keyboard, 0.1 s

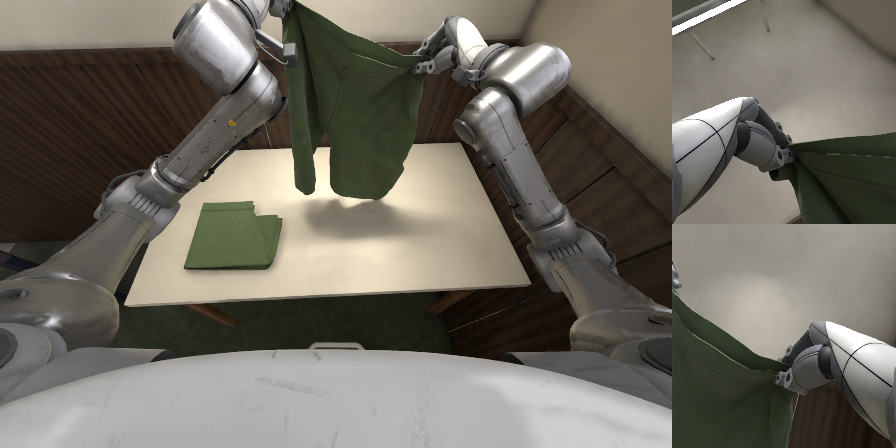R 172 245 559, -47 67 58, 4 -64 77, 0, tips 17 42 135, 26 54 136, 7 54 136, -11 52 131. L -87 137 571, 20 47 86, -10 88 -46, 0, tips 17 -41 135, 25 -53 135, 9 -55 137, -11 -52 132. Base. Camera 762, 0 84 54, 100 0 0

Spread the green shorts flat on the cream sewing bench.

R> d12 r9 w1 i2 e1 l2 L> d6 f3 q1
